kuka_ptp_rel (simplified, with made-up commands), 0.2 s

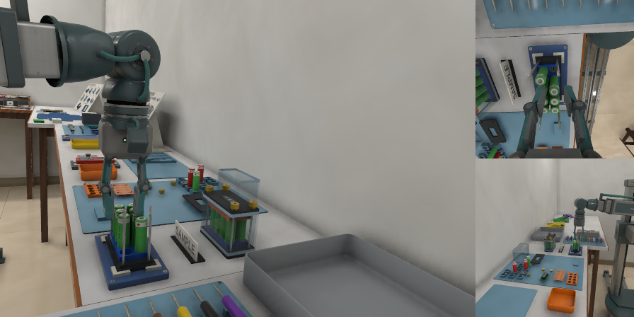R joints 73 96 24 24 0 -96 -72, 201 -483 898, 0 0 -100, 1 100 0, 32. Torso joints 586. Base. Camera -307 -379 1086, 84 -50 -19, -50 -86 9

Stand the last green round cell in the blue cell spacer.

PTP_REL {A1 -0.03, A2 0.31, A3 0.6, A4 0.7, A5 0.00, A6 -0.31, A7 0.04}
